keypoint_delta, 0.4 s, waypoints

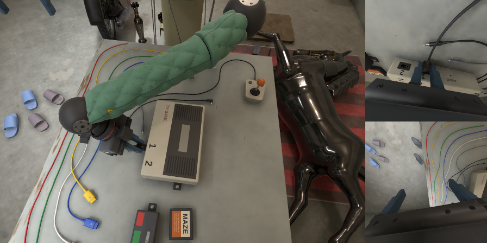R -390 305 467, 0 100 0, 100 0 -2, 110. L -132 576 193, 49 87 -6, 12 1 99, 19. Camera 1415, 1 90 44, 100 -2 0

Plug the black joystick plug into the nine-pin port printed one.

R499500500500501500500501500 L508500498498500481503500519
